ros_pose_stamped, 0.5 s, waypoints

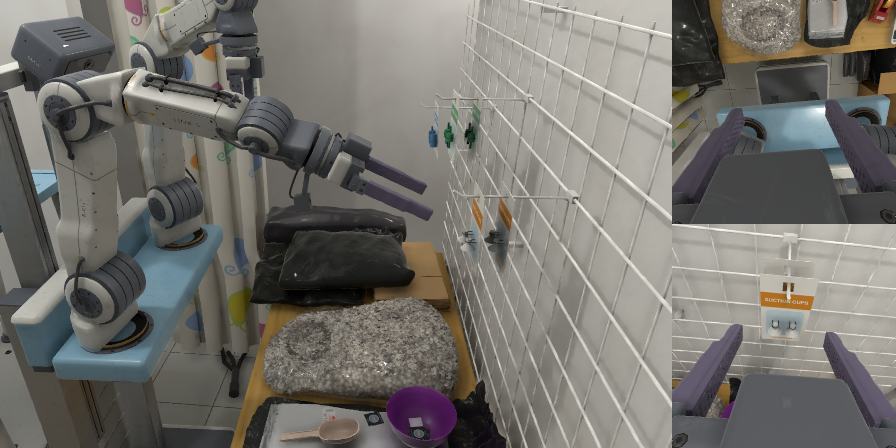R 821 -248 616, 91 0 -42, 0 -100 0, 80. L 506 41 634, 0 0 -100, 0 -100 0, 80. Camera 738 -932 918, -5 89 -45, 100 6 0
right_pose: {position: {x: 0.8213, y: -0.2476, z: 0.6159}, orientation: {x: 0.844, y: -0.002, z: 0.537, w: 0.001}}
right_gripper: {position: 0.0800}
left_pose: {position: {x: 0.5059, y: 0.0410, z: 0.6336}, orientation: {x: 1.000, y: 0.000, z: 0.000, w: 0.000}}
left_gripper: {position: 0.0800}

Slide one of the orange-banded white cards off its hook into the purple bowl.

right_pose: {position: {x: 0.9086, y: -0.2501, z: 0.6151}, orientation: {x: 0.843, y: 0.002, z: 0.538, w: -0.001}}
left_pose: {position: {x: 0.5060, y: 0.0409, z: 0.6335}, orientation: {x: 1.000, y: 0.000, z: 0.000, w: 0.000}}
